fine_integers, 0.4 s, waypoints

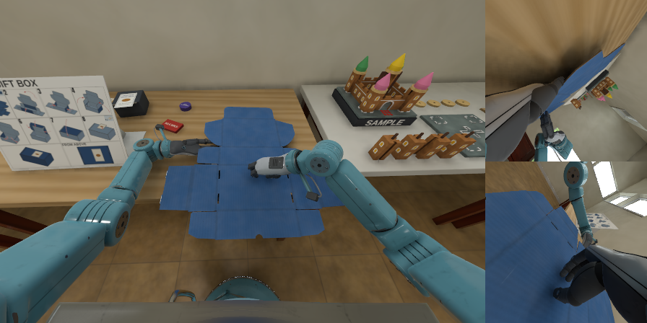R 478 -66 833, 35 8 -93, 13 98 13, 24, tips 15 27 125, 21 66 125, 4 66 125. L 594 121 906, 8 -78 62, -7 62 79, 28, tips 55 -104 74, 26 -141 100, 5 -153 102. Base. Head 0 52. Camera 166 0 1300, 62 0 -78, 0 -100 0
47762,-6614,83333,2099,27745,1566,2367,1493,2745,12452,2113,6582,12516,397,6643,12499,59432,12099,90613,9020,468,1041,2807,5513,-10390,7410,2635,-14094,10025,464,-15300,10225,0,0,0,14,9011

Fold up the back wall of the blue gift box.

47757,-6600,80935,2104,27699,1573,2403,1492,2733,12455,2053,6578,12593,399,6668,12496,59418,12086,90644,9025,461,1043,2878,5442,-10409,7471,2665,-14327,9672,462,-15328,10256,18,19,1,11,9011
